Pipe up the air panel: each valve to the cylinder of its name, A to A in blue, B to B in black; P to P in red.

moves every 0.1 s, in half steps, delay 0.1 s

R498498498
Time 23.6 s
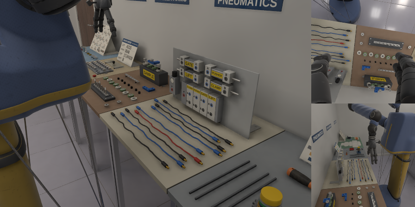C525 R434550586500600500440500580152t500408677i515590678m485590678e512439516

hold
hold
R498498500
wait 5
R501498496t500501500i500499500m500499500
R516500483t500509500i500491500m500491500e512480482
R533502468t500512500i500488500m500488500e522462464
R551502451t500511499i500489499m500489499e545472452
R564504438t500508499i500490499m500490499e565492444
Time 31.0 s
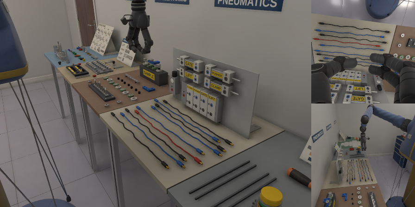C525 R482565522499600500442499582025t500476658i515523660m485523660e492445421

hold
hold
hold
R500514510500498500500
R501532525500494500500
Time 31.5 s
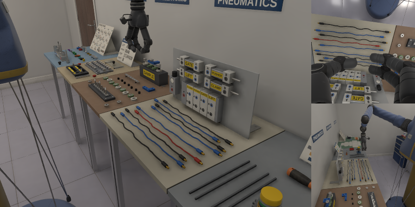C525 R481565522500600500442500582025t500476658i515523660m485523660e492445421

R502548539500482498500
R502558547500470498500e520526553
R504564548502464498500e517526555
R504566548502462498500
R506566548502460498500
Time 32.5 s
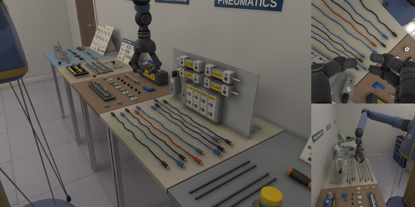C525 R486599547500600501406499535025t500476658i515523660m485523660e501459452

R504566550502462498500
R506566550502460498500e508558549
R506566550504460499500e508570538
R506566548504462499500e506568538
R506566548504462499500e499552553
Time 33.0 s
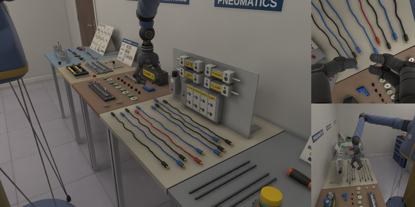C525 R488618560499600503400499499025t500476658i515523660m485523660e503472467

R506566550502462498500
R506566550502462498500
R506564550504462499500
R504564548504462499500e496568538
R505560544502466498500
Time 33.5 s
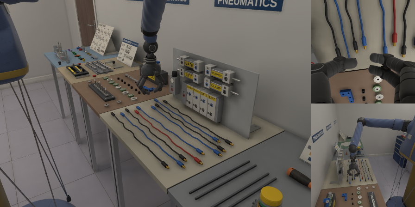C525 R491637574498600504407499463025t500476658i515523660m485523660e502484483

R505552534502476498500
R502538529502484498500
R499518516502492500500
R497504504
hold
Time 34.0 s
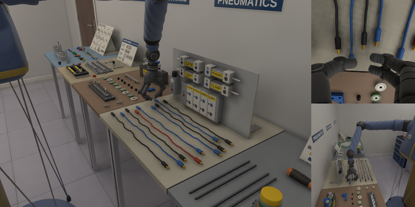C525 R492648581497600504415499448025t500476658i515523660m485523660e500495492

R498496500500500498500
R498496502
R493498503
R482498509
R466498517
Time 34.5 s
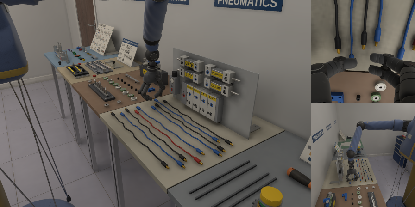C525 R492648581497600505415500448025t500476658i515523660m485523660e500495492

R452500527
R444506533
R451522531
R467536524
R506534522
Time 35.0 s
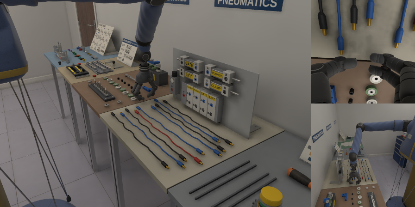C525 R480652589497600504415500448025t500476658i515523660m485523660e498499499

R538520522
R554508513
R551500498
R533496468e510492473
R514496440
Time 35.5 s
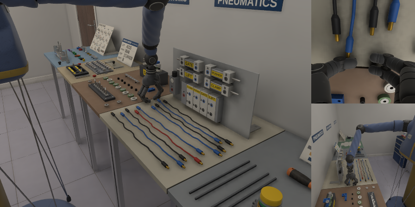C525 R491657591497600504415500447025t500476658i515523660m485523660e496503502

R515496429
R522498431
R531498439
R532498445e513520435
R528496455e510522441
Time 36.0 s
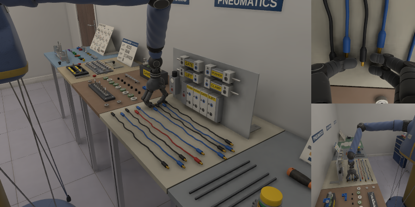C525 R497656573498600505415500447025t500476658i515523660m485523660e501500487

R519498465e506514460
R509500486e502508492
R498504500
hold
Ri500500501
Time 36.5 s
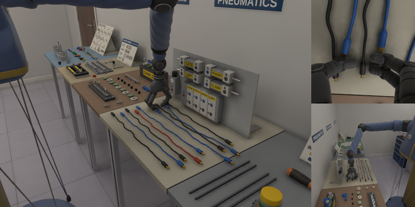C525 R501657568497600504415500447025t500476658i515523659m485523660e503503479

hold
hold
R498500502t500505500i500496501m500496500
hold
Ri500496501m500496501
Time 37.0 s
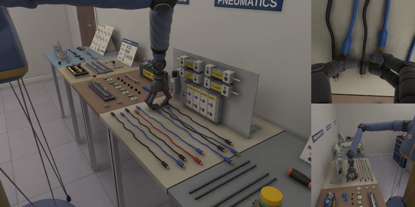C525 R501657568497600504415500448021t500478658i515521659m485522660e503503479

Rt500503501i500496501m500496501
R498498500t500502500i500496500m500495500
Rt500503500i500496501m500495500
Rt500504500i500496501m500494500
Rt500501500i500496501m500499500
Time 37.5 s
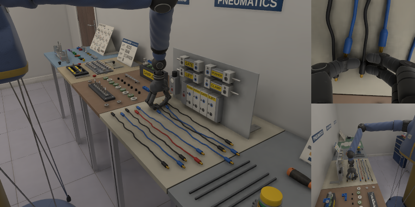C525 R501657568497600504415500447011t500482659i515515659m485516660e503503479

Rt500498500i500495501
Ri500495500
Ri500495500m500500499
Ri500495500
Ri500495500
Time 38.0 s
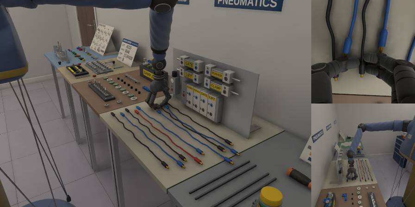C525 R501657568497600504415500448009t500480659i515509660m485515660e503503479

Ri500495500
Ri500495500
Rt500505498i500498499m500497499
Rt500509496i500497497m500494497
R498498500t500511495i500495496m500492497
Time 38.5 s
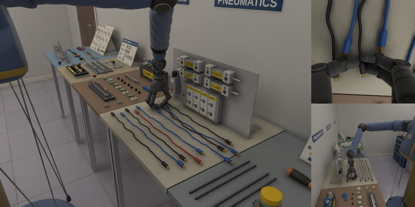C525 R501657568497600504415500448007t500481659i515506660m485515660e503503479

R496484499
R496466497t500508496i500495497m500494497
R499446494t500505498i500496499m500495498
R501432484t500504498i500497499m500496498
R511420466
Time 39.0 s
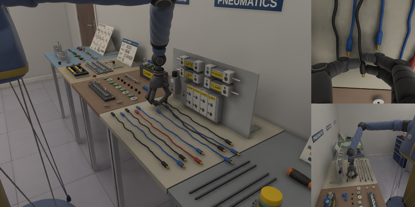C525 R501649567498600505415500448005t500483659i515506660m485515660e503499476

R516420452500502500500t500505498i500496498m500495498
R516436452500510500500t500506497i500495497
R514456460498522500500t500507497m500494497e502476460
R512472474498530502500t500508496i500494497m500493497e501484474
R512478482498534502500t500507497i500495497
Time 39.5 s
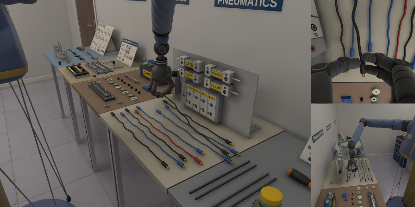C525 R505633556499600505409501458005t500483659i515506660m485515660e505488461

R513482484498536500500i500494497
R515482485498538500500t500508495i500493496m500492496
R515484487500536500500t500509495m500491496
R519484488500536500500
R521488488498538500500i500493496
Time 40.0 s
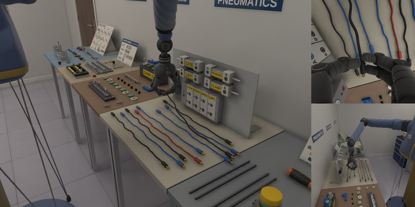C525 R510629551500600505400500490005t500483658i515506660m485515660e505488455

R522490492498538500500
R523492497500536500500e501504494
R523496497500536500500
R523502499500536498500t500508496i500494496m500493496
R523508499498536498500t500507497i500494497m500493497
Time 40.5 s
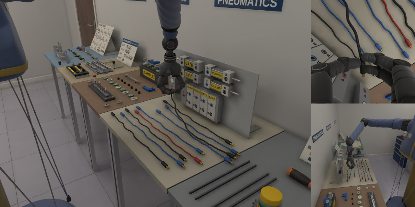C525 R517628549501600504403500526005t500483658i515506660m485515660e505489452

R523508499500536500500t500508496i500494496
R521512498500536500500t500509496i500493496m500492497
R516516499500536500500t500508496
R516516503500538500500t500505497i500495497m500494497
R512520500500536500500t500506497m500493497e501522515
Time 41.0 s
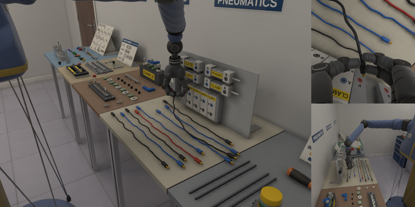C525 R523632549502600503418500557005t500483659i515506661m485515661e505494452

R514518503500536498500t500507496i500494496
R512518502500536498500t500508496i500493496m500492496
R510520502500538500500t500509496m500491496
R508522502500536500500t500510495
R509522504500534500500t500509496m500492496
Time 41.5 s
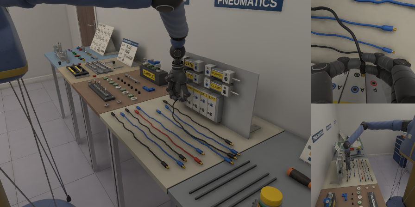C525 R527638549503600502442500582005t500483659i515506661m485515661e505500454

R511524504500524500500t500508496i500494496
R507526504500512500500t500505498i500496498m500494498
R506514501m500495498
R500504500500500498500
Rm500494497
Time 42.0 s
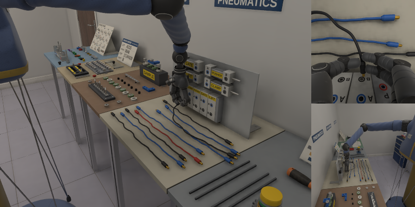C525 R530644550503600502455500589005t500483659i515506661m485515661e504506456

hold
hold
R504498503500504498500
R509498504503508496500
R509498504503508496500
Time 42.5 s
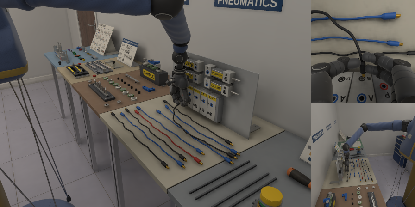C525 R531644550504600502457500590005t500483659i515506661m485515661e504506456

R507500504503506496500
R507502506
R505502503
R503502505500500498500
R503502505e500502510
